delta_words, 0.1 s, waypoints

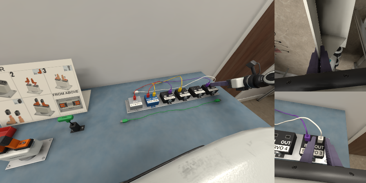R 533 414 474, -16 70 69, 97 0 23, 28. L -560 522 -342, 53 85 -3, -37 27 89, 3. Base. Head -20 46. Camera 1331, 0 72 70, 100 0 0

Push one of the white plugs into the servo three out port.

R left 1 up 6 near 7 tipaway 0 L right 1 up 1 tipaway 0 close 2 B500500500 E501500
